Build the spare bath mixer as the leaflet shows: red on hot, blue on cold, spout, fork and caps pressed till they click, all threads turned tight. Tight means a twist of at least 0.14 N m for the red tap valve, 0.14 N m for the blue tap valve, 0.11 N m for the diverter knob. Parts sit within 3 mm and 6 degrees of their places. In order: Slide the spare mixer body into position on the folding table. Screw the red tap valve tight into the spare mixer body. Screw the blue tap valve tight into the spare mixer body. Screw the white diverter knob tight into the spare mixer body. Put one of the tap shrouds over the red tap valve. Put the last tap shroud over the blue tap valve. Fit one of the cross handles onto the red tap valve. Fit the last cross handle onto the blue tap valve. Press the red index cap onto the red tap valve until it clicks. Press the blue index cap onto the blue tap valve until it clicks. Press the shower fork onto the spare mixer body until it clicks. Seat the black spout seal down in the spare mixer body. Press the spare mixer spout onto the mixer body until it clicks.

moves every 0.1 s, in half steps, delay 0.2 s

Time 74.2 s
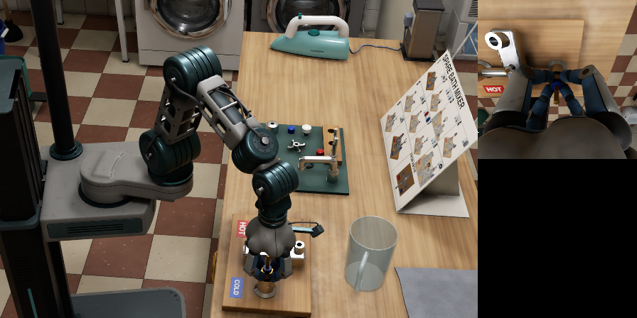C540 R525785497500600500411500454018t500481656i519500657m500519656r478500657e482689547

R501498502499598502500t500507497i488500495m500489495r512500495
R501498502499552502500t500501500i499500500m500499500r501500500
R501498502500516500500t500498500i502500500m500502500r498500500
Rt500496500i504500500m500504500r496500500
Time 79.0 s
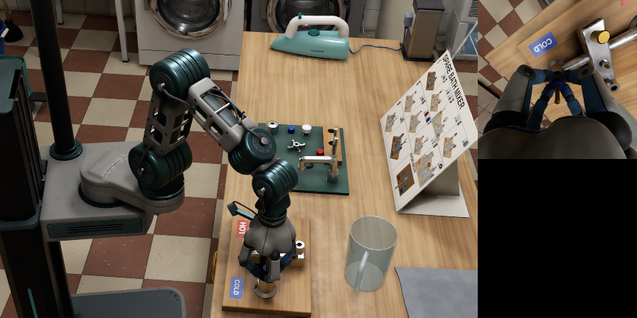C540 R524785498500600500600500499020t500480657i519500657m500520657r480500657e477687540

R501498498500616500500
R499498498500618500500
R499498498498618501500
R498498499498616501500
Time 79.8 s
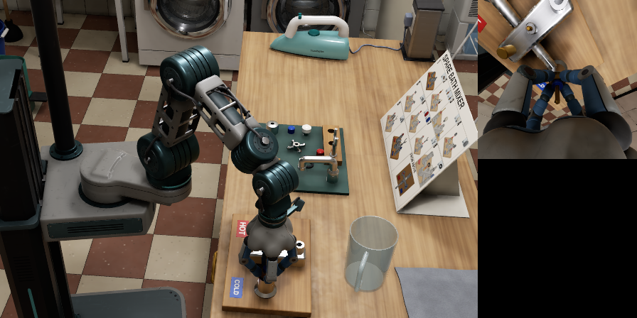C540 R525785498500600500496500400020t500481657i519500657m500520657r481500657e481688545

R496498501500616500500
R498498501499616502500
R498498501499602502500
R498498501500574500500
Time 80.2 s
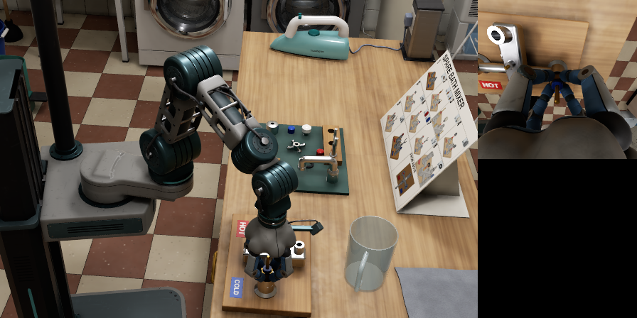C540 R525785498500600500416500446020t500480657i519500657m500520657r481500657e483689547

R498498501500552500500
R498498501499542502500
R499498504499532502500
R499498504500516500500
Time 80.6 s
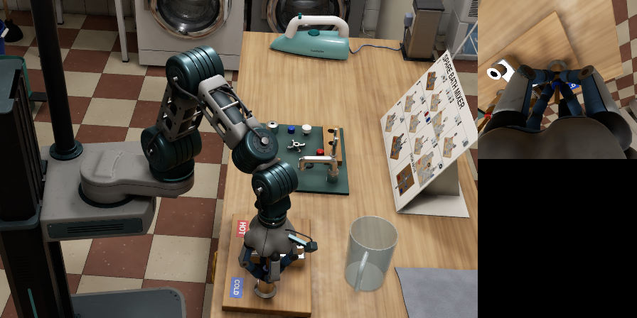C540 R525785498500600500401500488020t500480657i519500657m500520657r481500657e483689548

hold
hold
R497498503500520500500
R497498503500534500500
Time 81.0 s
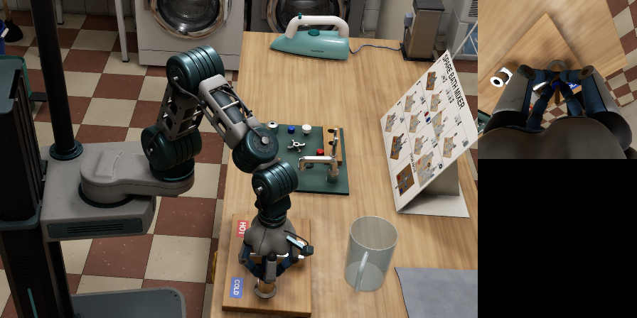C540 R525785498500600500400500495020t500480657i519500657m500520657r481500657e483689548

R499498504500526500500t500514493i478499487m500478487r521499488
hold
R499498504502502501500
hold
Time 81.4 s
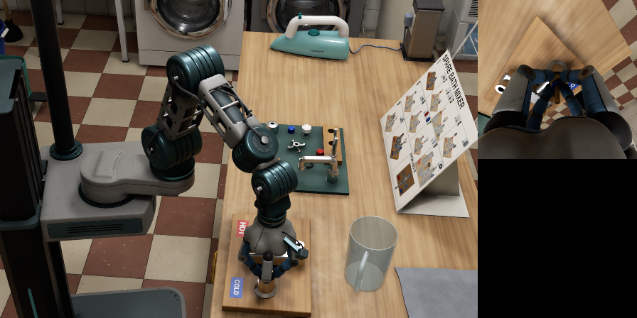C540 R525785498500600499401501512020t500480657i519500657m500520657r481500657e483689549

hold
R499496504t500511495i483499491m500483491r516499491
Rt500504498i494500497m500494497r506500497
R499494504t500499500i501500500m500501500r499500500
Rt500497500i503500500m500503500r497500500
Rt500495500i504500500m500505500r495500500
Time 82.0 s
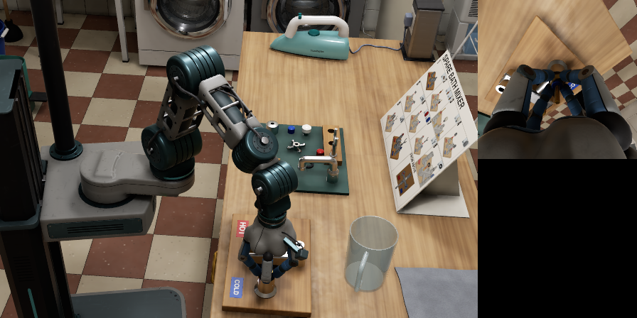C540 R525785498500600500401500512023t500479657i520500658m500521657r480500657e483689549

Rt500494500i507500499m500506500r493500500
Ri507500499r495500500
R499500498t500498500i504500500m500502500
R499494498i501500500
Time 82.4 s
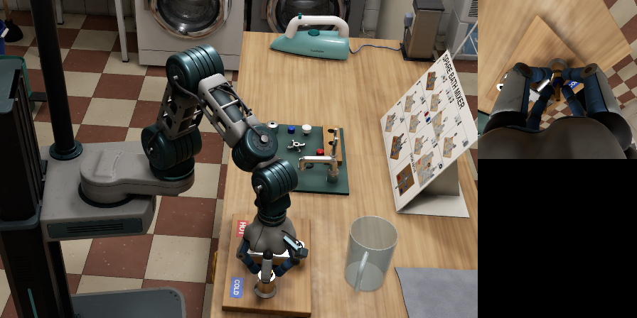C540 R524785498500600500401500512035t500473657i527500657m500527658r474500657e483689549

R500470500
R501440504498500499500t500499500i501500500m500502500r498500500
R504416520493494494500
R509412538488486484500
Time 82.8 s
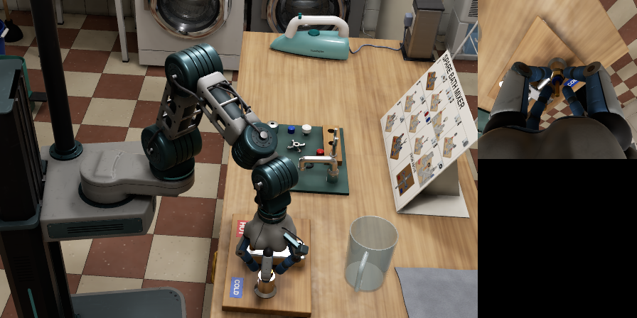C540 R524778498500600500401500512036t500472657i528500657m500528658r473500657e481688551

R514434558480476475500
R520464573478466470500
R526486579476458470500
R530496580475452472500e437504585
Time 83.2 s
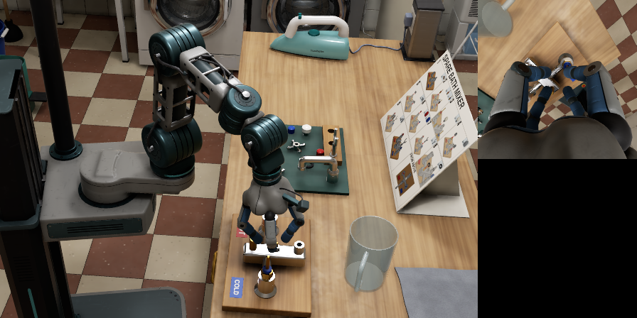C540 R527764509518598489402517494039t500471657i529500657m500529658r471500657e470684569

R535500586474446475500
R539502591474440482500
R545502599474432490500
R549500602474426496500
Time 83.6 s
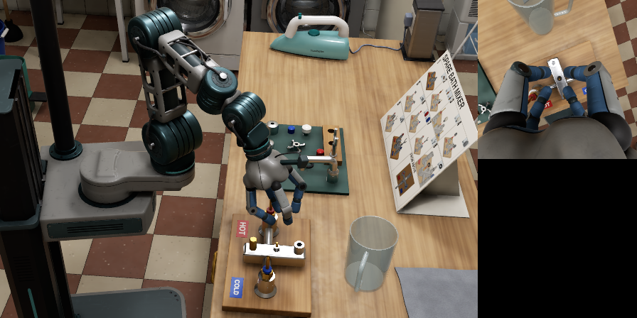C540 R535764527541589483416529454039t500471657i529500657m500529658r471500657e457686585

R549500602474424503500
R547500602474424505500
R544500603474424505500
R538500601472424502500
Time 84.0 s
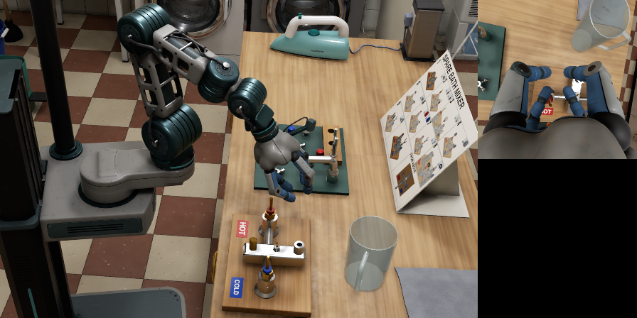C540 R545764549549587490455516412039t500471657i529500657m500529658r471500657e453686588

R535500600470424502500
R530500601471424500500
R528500602471424500500
R524500601470424497500
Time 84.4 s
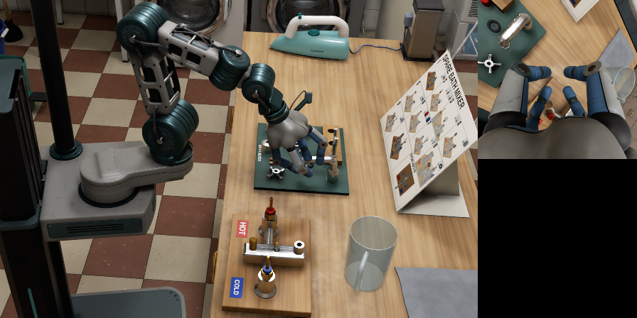C540 R552764571551586499509494401039t500471657i529500657m500529658r471500657e453686588

R518500599468424495500
R514500600469424493500
R511500602469424493500
R511498603469424493500
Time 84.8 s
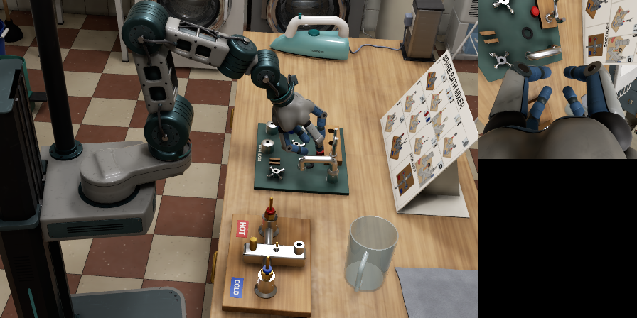C540 R556764593551585508559472424039t500471657i529500657m500529658r471500657e454685588

R508498605469424493500
R506500604470426497500
R508502598471430506500
R512502593471436514500
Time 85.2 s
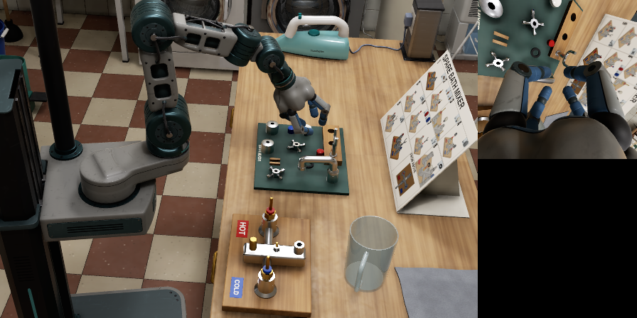C540 R557764616548586516586456474039t500471657i529500657m500529658r471500657e459684590

R513510588472444523500
R515520582475452528500
R517536576476460530500
R519548570478464533500
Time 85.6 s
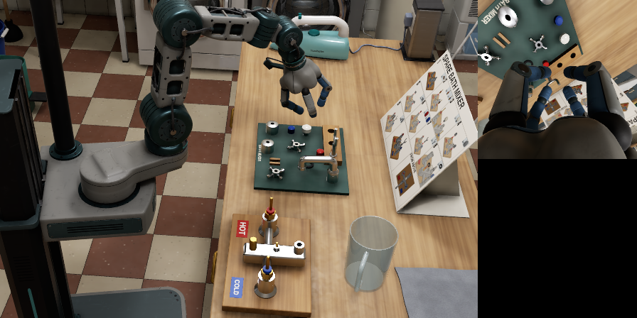C540 R559766635528595513593470521039t500471657i529500657m500529658r471500657e477686598

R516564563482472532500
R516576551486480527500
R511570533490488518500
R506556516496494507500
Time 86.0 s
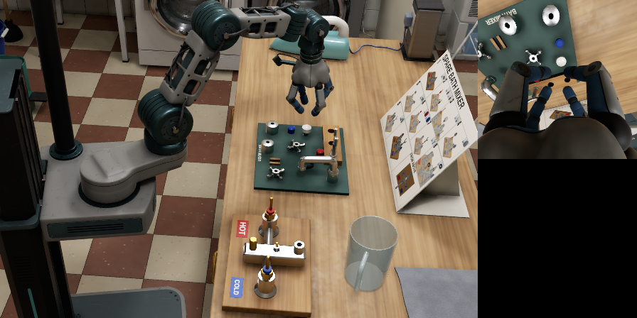C540 R561779648503600502590496544039t500471657i529500657m500529658r471500657e497698612

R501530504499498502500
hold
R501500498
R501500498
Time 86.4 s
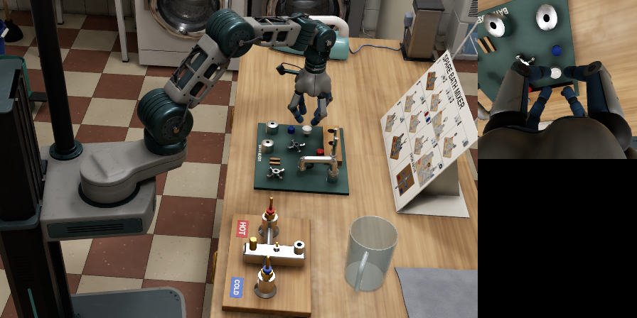C540 R562787650499600500589501546039t500471657i529500657m500529658r471500657e502703616

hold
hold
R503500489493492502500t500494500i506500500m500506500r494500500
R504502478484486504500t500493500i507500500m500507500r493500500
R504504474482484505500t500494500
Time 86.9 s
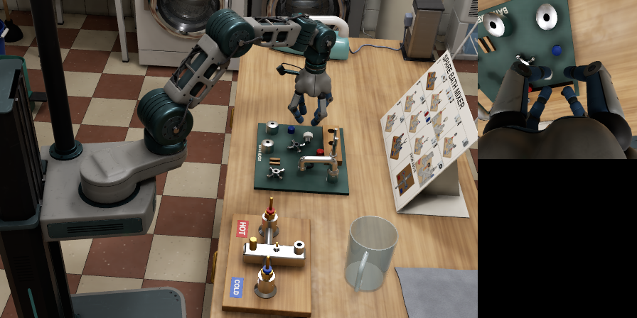C540 R562787649499600500588501547039t500471657i529500657m500529658r471500657e502703616

R503504478482484503500
R500502485489490503500m500501500
hold
R498500499498500499500
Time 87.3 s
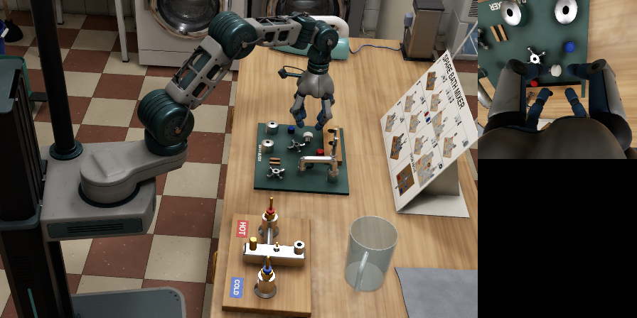C540 R563788644497599488582509556052t500464658i536500657m500536658r464500657e504706619

hold
hold
hold
R500508508504490499500
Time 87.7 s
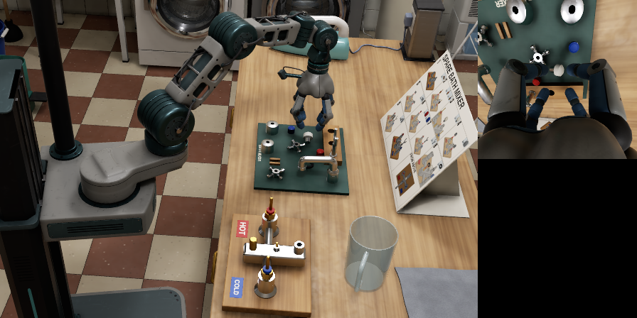C540 R563788644497599487582510556053t500464658i536500657m500536658r464500657e503706620

R497516518506480500500
R496520522509478498500
R496522522511478499500
R498526512506486500500
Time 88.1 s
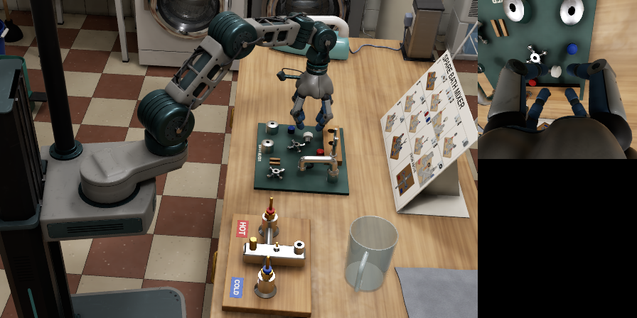C540 R562790647499599489577508564053t500464658i536500657m500536658r464500657e503706619

R501530502
R500532500
R498530499
R500522500
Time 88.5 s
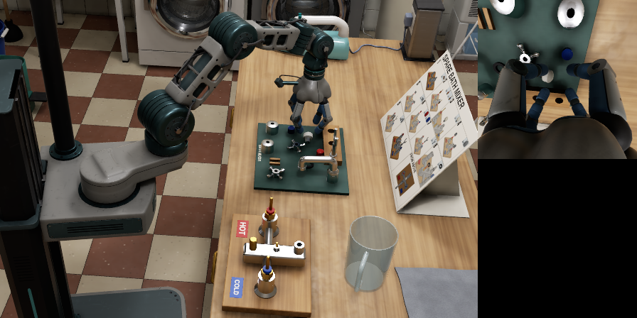C540 R562796649500600492571506570053t500464658i536500657m500536658r464500657e504707619

R500514500
R500508500
hold
hold
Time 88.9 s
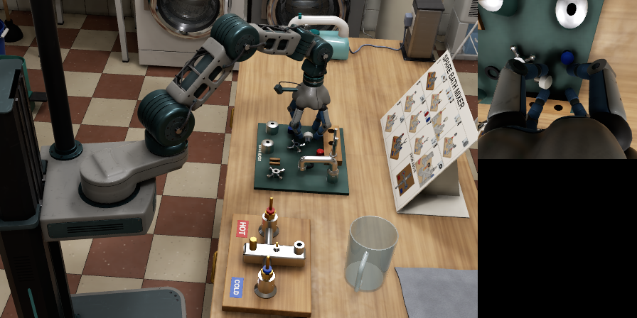C540 R562800649500600493571505570053t500464658i536500657m500536658r464500657e505708620

Rt500505500i495500500m500495500r505500500
hold
Rt500505500i495500500m500495500
Rt500505500i495500500m500495500r505500500
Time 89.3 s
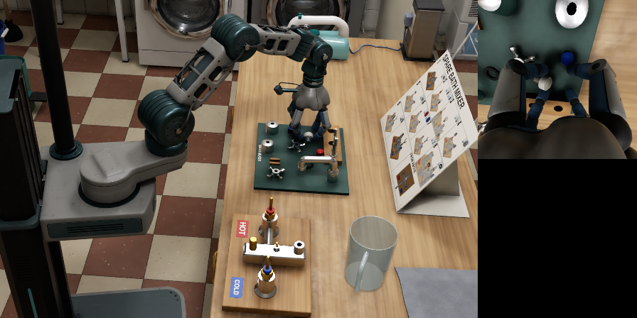C540 R562800649500600493571505570048t500467658i534500657m500534658r466500657e505708620

Rt500501500i495500500m500495500r499500500
Rt500499500i495500500m500495500r499500500
Ri495500500m500495500
Ri495500500m500495500
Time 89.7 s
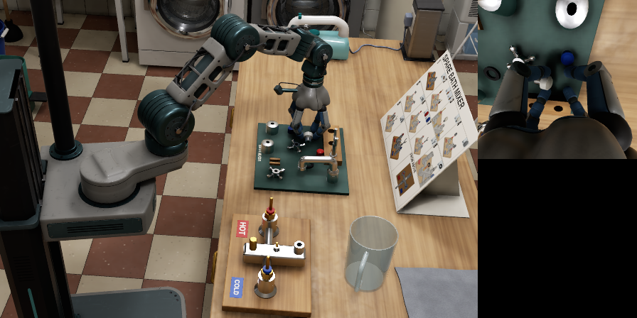C540 R562800649500600493571505570039t500470658i528500657m500528658r467500658e505708620

Ri495500500m500495500
Ri495500500m500495500
Ri495500500m500495500
Ri495500500m500495500
